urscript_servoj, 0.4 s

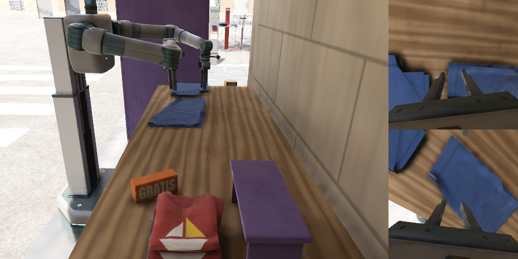R joints 78 -1 -89 102 -105 98 75, 470 124 125, 7 -6 -100, 46 -88 8, 46. L joints 85 41 -96 88 91 -79 -120, 655 249 104, -4 -8 -100, 22 -97 7, 52. Torso joints 740. Base. Camera 683 -1667 593, -4 92 -38, 100 5 1
servoj([1.3639, -0.0188, -1.5476, 1.7841, -1.8321, 1.7102, 1.3055]) # right
rq_move(163) # right
servoj([1.4820, 0.7105, -1.6725, 1.5420, 1.5898, -1.3718, -2.0946]) # left
rq_move(151) # left
set_torso([0.740])
set_base([0.000, 0.000, 0.0000])

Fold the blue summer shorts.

servoj([1.3230, -0.2154, -1.5680, 1.4597, -1.9052, 1.6804, 1.4762]) # right
rq_move(155) # right
servoj([1.4450, 0.7049, -1.6698, 1.5324, 1.5770, -1.3483, -2.2929]) # left
